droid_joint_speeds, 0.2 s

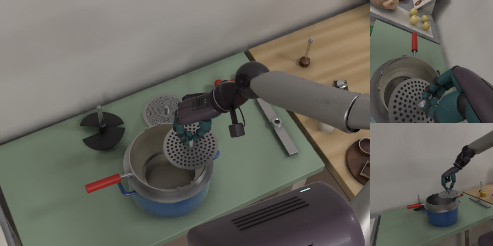R joints 44 43 73 103 -9 42 -58, 478 182 184, 0 4 -100, 17 98 4, 1, tips 13 37 124, 25 56 126, 6 50 123, -10 43 56, -22 42 51. Torso joints 722. Camera -263 298 1364, 55 -8 -83, -12 -99 1

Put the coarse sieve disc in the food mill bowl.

[-0.51, 0.13, -0.33, 0.14, -0.13, -0.53, 0.17, 1.00, 0.006, 0.005, 0.000, 0.000, -0.005, -0.001, 0.000, 0.000, 0.000, 0.000, 0.000, 0.000, 0.000, 0.000, 0.000, 0.000]
